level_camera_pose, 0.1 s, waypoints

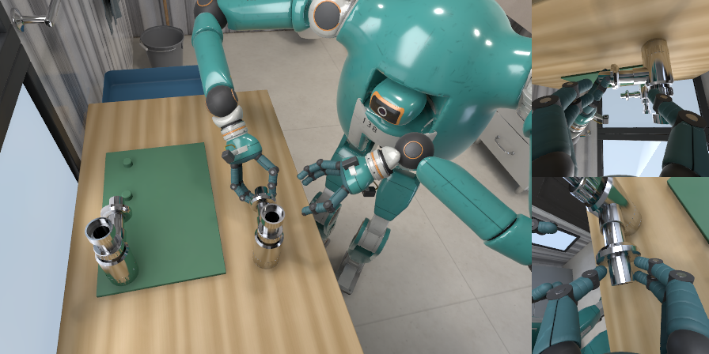R 40 672 497, 44 66 -61, -82 57 3, 37, tips 0 -28 145, 12 27 146, -12 27 147. L 138 616 463, -80 61 -4, -3 -10 -99, 78, tips 0 48 146, 12 -47 147, -12 -47 147. Base. Camera 1508, 6 77 63, 100 -7 0
R510668374544566439418557503037t500500500i500500500m500500500 L535654366420561496497490401078t500500500i500500500m500500500 B500500500

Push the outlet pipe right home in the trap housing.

R510668374544565438418557502037m500499500 L534654366420561496497490401078
